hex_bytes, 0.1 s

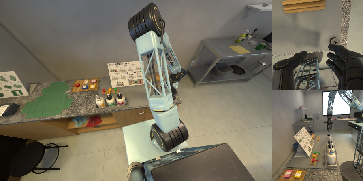R 333 781 537, 2 100 0, 100 -2 -4, 65, tips 0 -45 176, 30 42 178, 0 43 178, -30 42 178. Base. Camera 941, 0 81 58, 100 0 0

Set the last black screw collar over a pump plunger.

8189078907F4803794946800800800800800800800800800800800800800800800
